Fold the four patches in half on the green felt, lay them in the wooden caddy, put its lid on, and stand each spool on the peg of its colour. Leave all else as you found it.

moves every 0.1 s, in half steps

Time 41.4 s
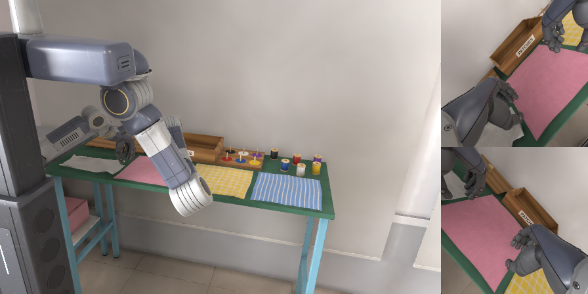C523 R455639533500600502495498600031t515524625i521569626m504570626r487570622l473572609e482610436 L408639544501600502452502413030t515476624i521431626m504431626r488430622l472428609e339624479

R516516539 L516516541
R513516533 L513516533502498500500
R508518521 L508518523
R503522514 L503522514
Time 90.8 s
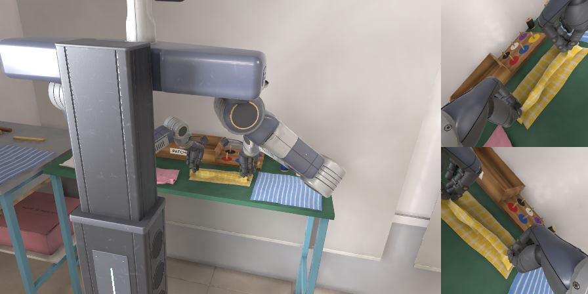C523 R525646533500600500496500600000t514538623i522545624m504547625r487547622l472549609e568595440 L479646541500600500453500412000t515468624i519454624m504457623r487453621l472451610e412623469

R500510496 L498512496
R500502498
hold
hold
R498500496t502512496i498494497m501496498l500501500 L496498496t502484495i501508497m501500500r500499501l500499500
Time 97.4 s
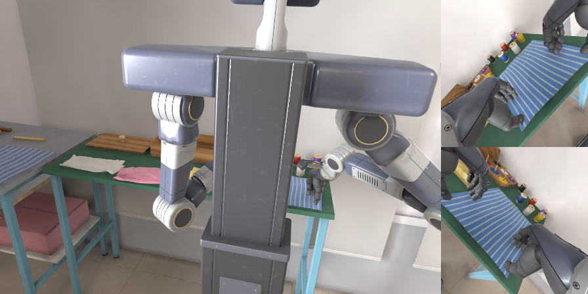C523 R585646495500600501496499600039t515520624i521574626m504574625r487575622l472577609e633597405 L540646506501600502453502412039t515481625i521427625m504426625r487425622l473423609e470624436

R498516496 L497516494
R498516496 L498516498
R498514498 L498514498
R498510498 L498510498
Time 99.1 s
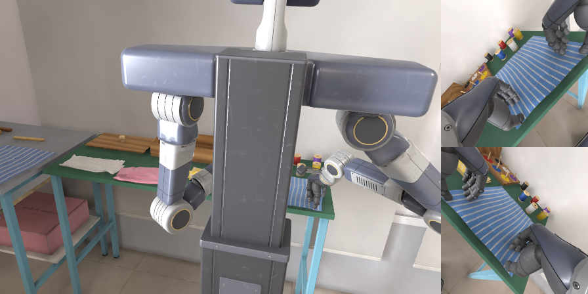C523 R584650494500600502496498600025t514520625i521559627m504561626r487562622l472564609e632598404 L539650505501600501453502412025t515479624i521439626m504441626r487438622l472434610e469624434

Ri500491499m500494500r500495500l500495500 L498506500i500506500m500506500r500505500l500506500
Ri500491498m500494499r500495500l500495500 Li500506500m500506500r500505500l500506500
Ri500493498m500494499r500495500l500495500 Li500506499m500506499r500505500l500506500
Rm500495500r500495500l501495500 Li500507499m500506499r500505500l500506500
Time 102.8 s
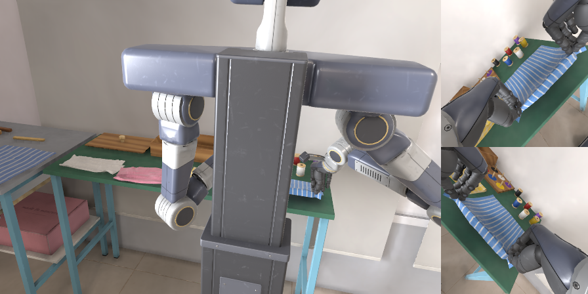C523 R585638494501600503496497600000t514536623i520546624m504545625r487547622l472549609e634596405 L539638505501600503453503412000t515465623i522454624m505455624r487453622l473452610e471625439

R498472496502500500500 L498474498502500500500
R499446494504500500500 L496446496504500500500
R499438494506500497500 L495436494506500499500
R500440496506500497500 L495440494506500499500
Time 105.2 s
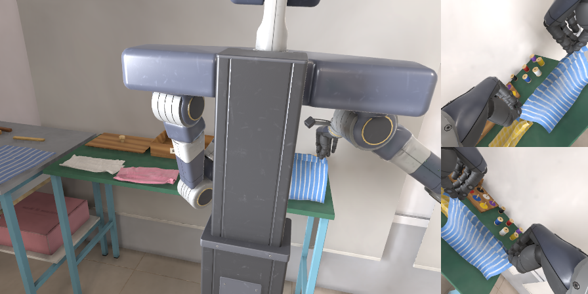C523 R587609503503599514496487599000t514537623i520546624m504545625r487547622l472549609e640590419 L541609514503599514453513413000t515465623i522454624m505455624r487453622l473452610e484621460

R507540532494500501500e497502516 L505540534494500501500
R505538532494500503500 L505540534494500501500
R507536532494500503500 L507536532494500501500
R507532530494500501500 L507532532494500501500
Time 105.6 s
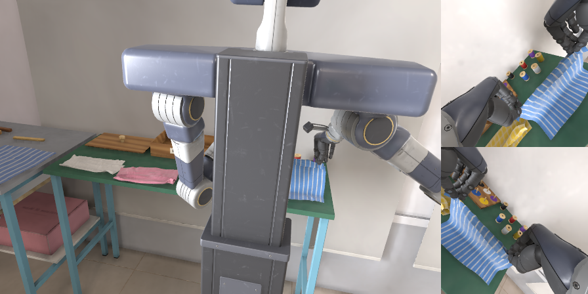C523 R589618510502600509496492600000t514537623i520546624m504545625r487547622l472549609e639591422 L543618521502600508453508412000t515465623i522454624m505455624r487453622l473452610e483621460

R507530530494500501500 L505532532496500500500
R505530530496500500500 L505532532496500500500
R504530526496500500500 L504530528494500501500
R504530522494500503500 L502528526494500501500
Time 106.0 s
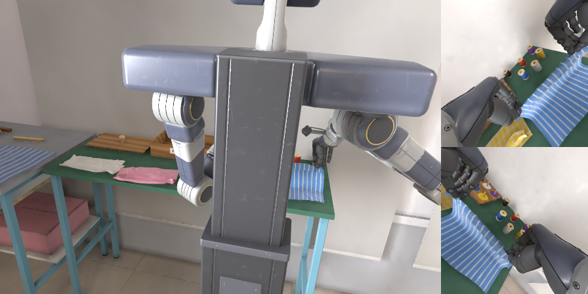C523 R590624516502600505496495600000t514537623i520546624m504545625r487547622l472549609e638592427 L544624527501600504453505412000t515465623i522453624m505455625r487453622l473452610e484621462

R504528520494500503500 L502528522494500503500
R503526516494500501500e500496518 L502526518494500503500
R501514508496500500500 L501516510
hold
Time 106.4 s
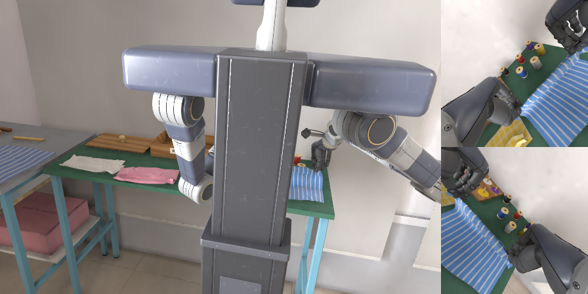C523 R591630519500600500496500600000t514537623i520546624m504545625r487547622l472549609e637592430 L545630532500600500453500412000t515464623i522453624m505455625r487453622l473452610e485620463

hold
R500498496
hold
hold
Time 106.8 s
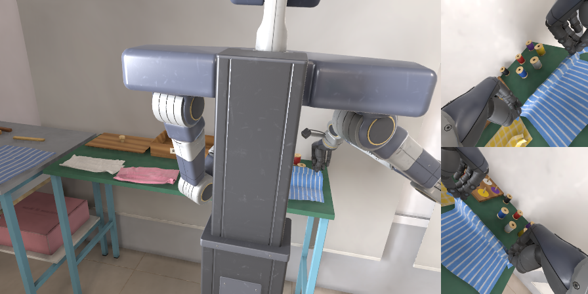C523 R591630519500600500496500600000t514537623i520546624m504545625r487547622l472549609e637592430 L545629531500600500453500412000t515464623i522453624m505455625r487453622l473452610e484620463

R501504494 L499502490
R503510486 L498506480
R502514482 L498512472
R502516480 L497514468
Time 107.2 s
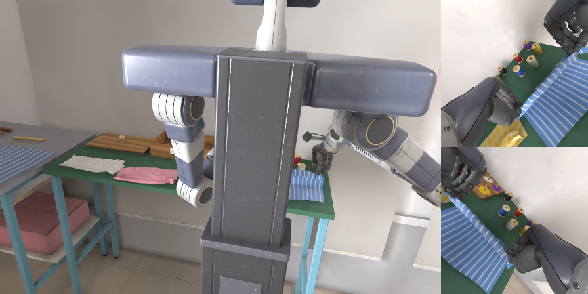C523 R591632517500600500496500600000t514537623i520546624m504545625r487547622l472549609e637593427 L545631528500600500453500412000t515464623i522453624m505455625r487453622l473452610e483621461

R500520480 L495518468
R496524480 L493522468
R494526482 L493526468
R494528482 L491528469
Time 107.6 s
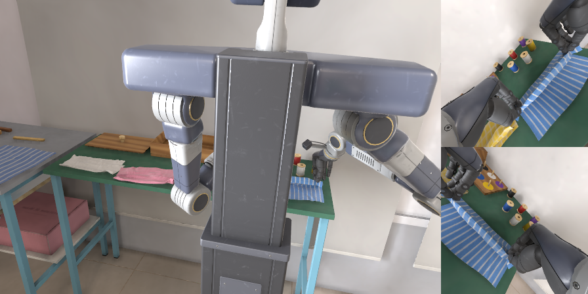C523 R591638513500600500496500600000t514537623i520546624m504545625r487547622l472549609e636596421 L544637520500600501453500412000t515464623i522453625m505455625r487453622l473452610e480623454

R497530484 L491530471
R497530484 L492532477
R497528488 L492532481
R497524490 L495530484
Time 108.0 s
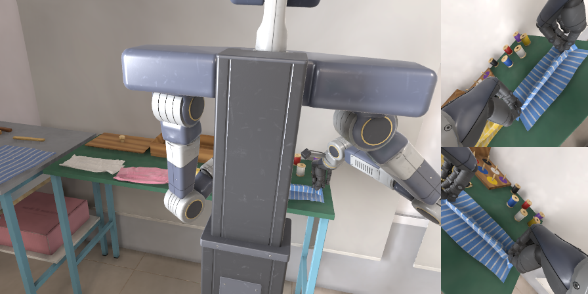C523 R591644510500600500496500600000t514537623i520546624m504545625r487547622l472549609e633599417 L543644516500600501453501412000t515464623i522453625m505455625r487453622l473452610e476625447

R497520492e497502494 L495524488
R499516494e500498496 L495520490
R500510496 L497512494
hold
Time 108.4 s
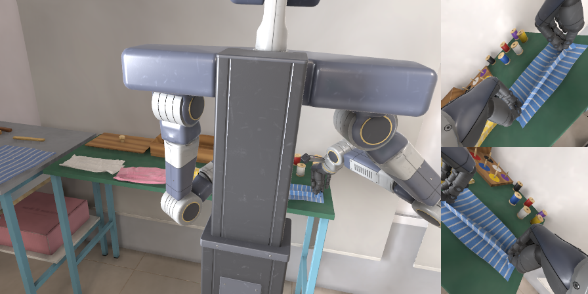C523 R590647509500600500496500600000t514537623i520546624m504545625r487547622l472549609e633599416 L543647514500600501453500412000t515464623i522453625m505455625r487453622l473452610e474625444

hold
hold
R500500496i499492497l500501500 L496500496t502487495i498509496r500499500l500499500
R497500492t502508498i500499499m500503499r500505500l499505500 L495502492t501492498i499502499m499497500r500495500l498493501
R497500490t501499501i501510502m500511501r500507500l499511500 L495502490t500500501i500491502m499489501r500491500l498486501
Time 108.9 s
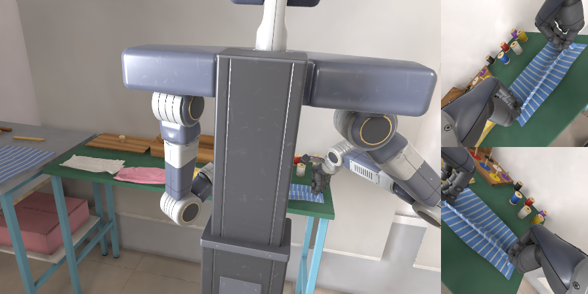C523 R590648508500600500496500600000t514537623i520547624m504547624r487550622l472552609e633599415 L543648513500600500453500412000t515464623i522452625m504453625r487451622l472447610e474625443

R497500488t501495502i501513501m500516502r500510500l500516501 L495500490t500504502i500487502m499485501r500488500l500487500
R495500486t501494501i501516501m500512500r501507499l501510500 L497500488t500505501i499484500m500486500r501492500l501493499
R493500485t500495501i500508499m500507500r500508500l501505500 L497500486m500492500r500492500l501495499
R492498483i500506500r500506500 L495498484t500502500i500492499l501497499
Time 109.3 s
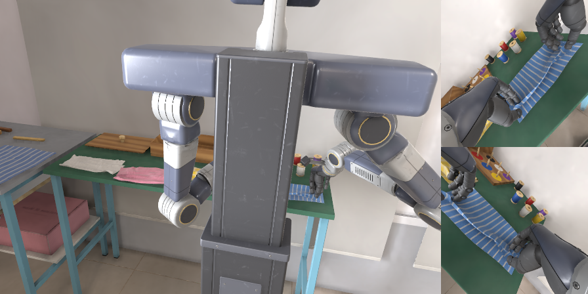C523 R590648505500600500496500600014t515532624i521560625m504562625r488560621l472564610e632600412 L542648511500600500453500412016t515468624i521438625m504438625r488439622l472436609e473625441

R494498480i500502500 L494498482i500498500
R492500479 L496500482
R494500480 L496500482
R494498482 L495500484
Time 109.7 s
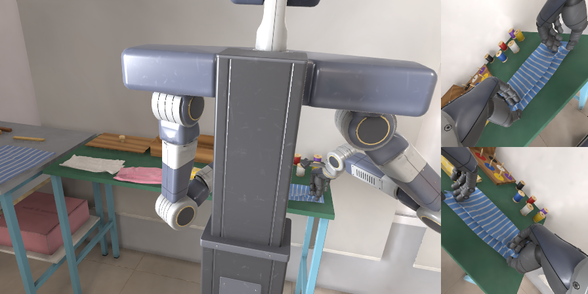C523 R589648502500600500496500600016t515531625i521562625m504562626r487563621l472564610e632600409 L541648508500600501453500412017t515469624i521437626m504438625r487437622l473435609e471625439

R495496484 L495498486
R495490486 L497490488
R497482488 L497482488
R497478490 L497476492
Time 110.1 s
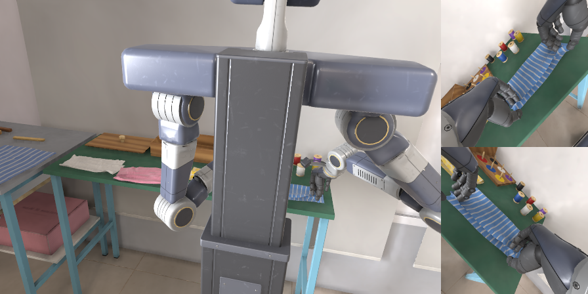C523 R588646499500600500496500600016t515531625i521562625m504562626r487563621l472564610e632599406 L541646505500600501453500412017t515469624i521437626m504438625r487437622l473435609e471625438

R498474496 L498474498
R500472504 L501474508
R501474512 L501474516
R502474518 L504474526
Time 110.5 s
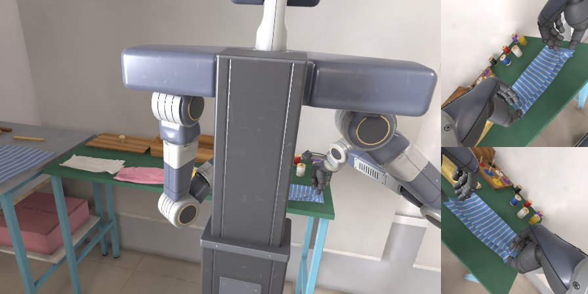C523 R588640500500600500496500600016t515531625i521562625m504562626r487563621l472564610e633598409 L541640508500600501453500412017t515469624i521437626m504438625r487437622l473435609e473625441

R502476520 L504476528
R501484512 L502484518
hold
hold
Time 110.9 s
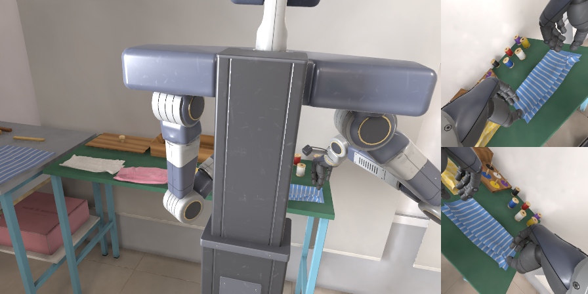C523 R589637503500600500496500600016t515531625i521562625m504562626r487563621l472564610e634597412 L542637511500600500453500412017t515469624i521437626m504438625r487437622l473435609e476624446

hold
R500500520500498500500t500497500i500504500m500504500r500504500l500504500 L510500517500504500500t500504500i500497500m500496500r500496500l500496500
R500504542500496500500t500495500i500506500m500506500r500505500l500506500 L519504536500506500500t500505500i500495500m500495500r500495500l500495500
R500506548500494500500 L520506542500506500500
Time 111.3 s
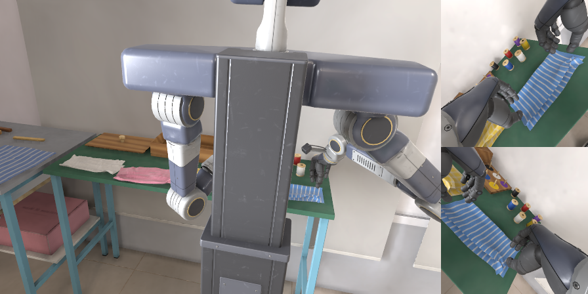C523 R589638507500600500495500600022t515528625i521565625m504566626r487566621l472568610e634597416 L544638515500600500451500413023t515472624i521435626m504434625r487434622l473432609e478624449

R502508542500494500500r500502500 L519508536500506498500
R501508534500494500500 L515508529500506498500
R500510528500494500500 L510510523500506500500
R502512522500494500500e504492522 L508512519500506500500
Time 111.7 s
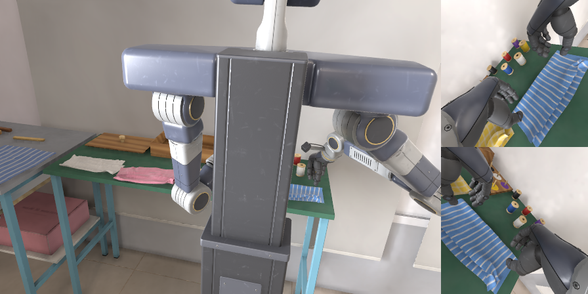C523 R590640516500600499490501599027t515526625i521568625m504568626r487568621l472570610e635596424 L548640522500600500447500415026t515474624i521432626m504433625r487432622l473430609e480623455

R501516516e503494516 L504516518
R501520514502498500500 L503520514
R501524510 L501524512
R501526506 L501526508
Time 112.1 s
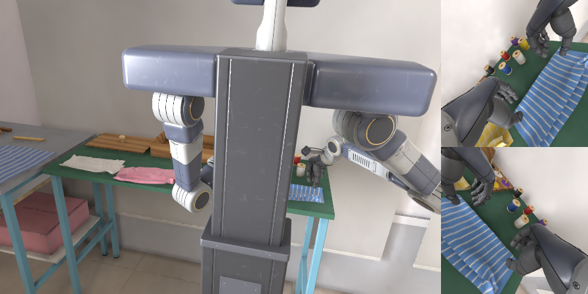C523 R590646519500600500488500599027t515526625i521568625m504568626r487568621l472570610e635596426 L549645526500600500446500416027t515474624i521432626m504433625r487432622l473430609e481623456

R498524504 L498524504
R498518502 L498520500
R498514500500500498500 L498514500
R498512498 L498512498
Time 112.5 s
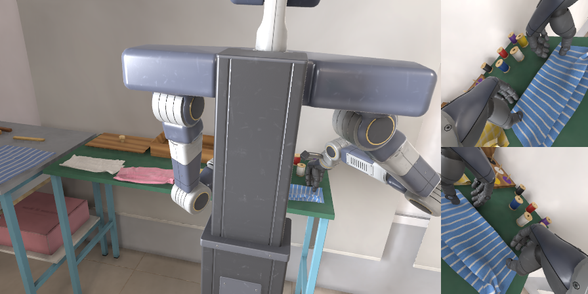C523 R591649520500600500488500599027t515526625i521568625m504568626r487568621l472570610e633598426 L549649527500600500446500416027t515474624i521432626m504433625r487432622l473430609e480623455

R498508498 L498508498
Rt501500500 L498506498
R500506498
hold
Lt501501500
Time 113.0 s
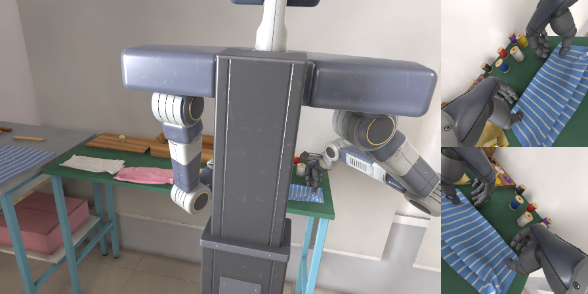C523 R590650520500600500488500599027t514526624i521568625m504568626r487568621l472570610e633598426 L549650527500600500446500416027t515474624i521432626m504433625r487432622l473430609e480623455

Rt501504500i500496500m500495500r500496500l500496500 Lt501496500i500506500m500504500r500505500l500504500
Rm500494500r500495500l500495500 Lt501495500m500505500
Rt501505500i500496500m500494500r500495500l500494500 Li500507499m500505500r500506500l500505500
Rt501505500i500495500m500494500r500495500l500494500 Lt500494500i500507500m500505500r500506500l500504500
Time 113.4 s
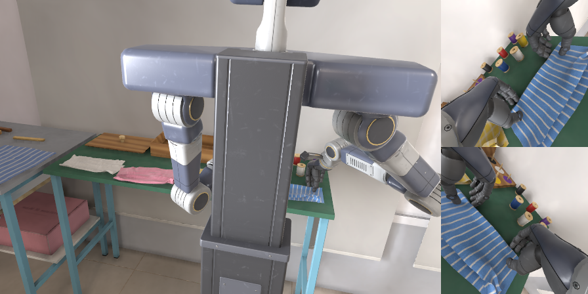C523 R590650520501600500488501599020t514528625i521564625m504562626r487563621l472564610e633598426 L549650526500600500446500416019t515473625i521439625m504438625r487438622l473435609e480623455

Rt501501500m500494500r500495500l500494500 Lm500505500r500506500l500504500
Ri500495500m500494500r500495500l500494499 Lt501499500i500505500m500505500r500506500l500504500
Ri500495500m500494500r500495500l500494499 L498506500502500500500i500507499m500505500r500506500l500504500
Ri500495500m500494500r500495500l500494500 Li500507499m500505500r500506500l500504500
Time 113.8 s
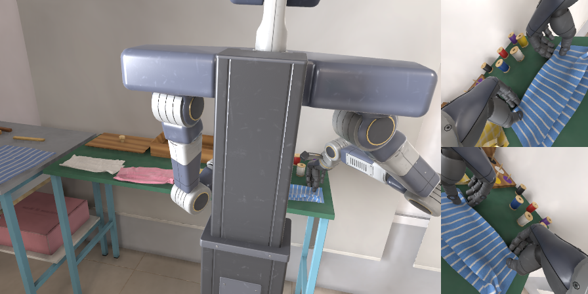C523 R590650520500600499488501599014t514527625i521558626m504554626r487556622l472556609e633598426 L549650527500600500446500416013t515473625i521446626m504444625r487446622l472440609e480623455

Ri500495500m500494500r500495500 Lm500505500r500506500l500504500
R500506498502500500500i500494500m500494500r500495500l501495500 Li500505499m500505500r500506500l500504500
Ri500494500r500495500l501495500 Lm500505500l500505500
Ri500493499m500497499r500495500 Li500504499m500505500l500505500
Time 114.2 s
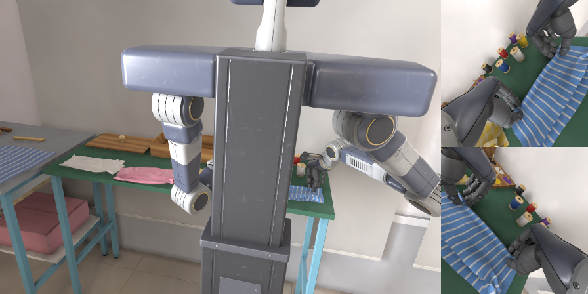C523 R590650520501600500488500599009t514527625i521553626m504548626r487550622l472550609e633598426 L549650527500600501446501416008t515473625i521451625m504450626r487452622l472446609e480623455

Rt501506499i500496499r500496500 Lt501489498i500502499m500501499l500506500
Rt501514497i499494497m501496498 Lt501482496i499505498m501503498
Rt502520495i499492497m501495498 Lt502478493i499508497m501504497
Rt502519495i499493497m501495498
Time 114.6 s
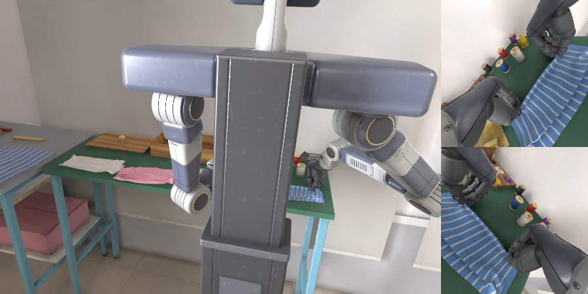C523 R590650520500600500488500599000t515533624i521548625m504546625r487547622l473549609e633598426 L549650527500600501446501416000t516465624i521452625m505452624r487453622l472451609e480623455

Rt502517495i499493497 Lm500504498
Ri499492497 Lt501484495
R498496496 L497496494
R497482494 L495482492i499509496m500504499
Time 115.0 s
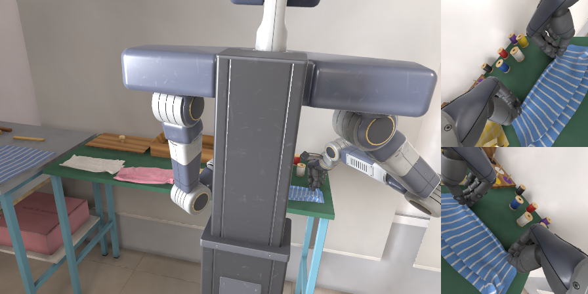C523 R590649520500600500488500599000t515534624i520548625m505546625r487547622l473549609e633598426 L549649526500600500446500416000t516464624i521452625m504453624r487453622l472451609e480623455

R499466492t502517494i500491496 L495464492t501483494i499510496
R499452488 L495452492
R497446488e516476505 L497446492
R497442492 L497440494m501504498
